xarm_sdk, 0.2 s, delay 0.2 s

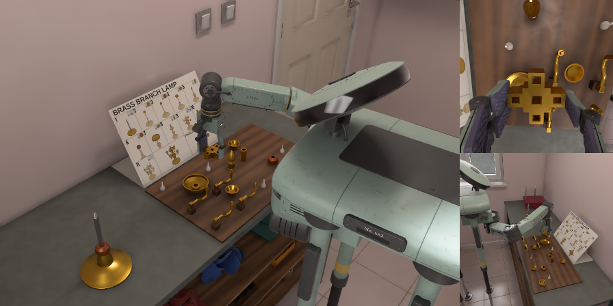R 630 -167 986, 0 -1 -100, -100 2 0, 68. Base. Camera -133 840 1903, 45 -67 -59, -82 -57 2
arm.set_servo_cartesian([629.9, -167.1, 985.6, -180.0, -0.3, -91.4])
arm.set_gripper_position(480)
base.move(0.0, 0.0, 0.0)

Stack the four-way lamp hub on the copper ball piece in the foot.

arm.set_servo_cartesian([638.2, -45.0, 1015.1, -180.0, -0.1, -83.5])
arm.set_gripper_position(445)
base.move(-0.2, 0.0, 0.0)
